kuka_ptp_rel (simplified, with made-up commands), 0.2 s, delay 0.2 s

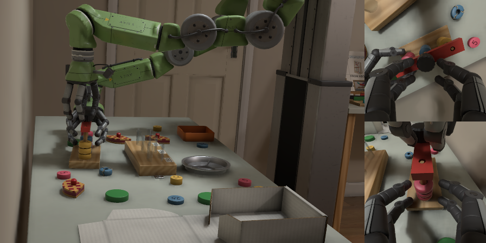R joints 5 14 37 23 88 -93 17, 595 -32 49, 15 84 -52, 98 -18 0, 48, tips 18 -32 146, 18 32 147, -18 32 147, -18 -32 147. L joints -18 31 41 26 41 -121 -67, 618 25 130, 0 0 -100, 58 81 0, 40, tips 19 28 146, 18 -28 146, -18 -26 146, -18 27 147. Torso joints 703. Base. Camera 778 1387 418, -31 -93 -21, -95 30 7

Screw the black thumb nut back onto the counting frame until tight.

R: GRIP(47.5)
L: PTP_REL {A1 0.65, A2 -0.82, A3 3.64, A4 -4.05, A5 -0.96, A6 1.66, A7 23.18}
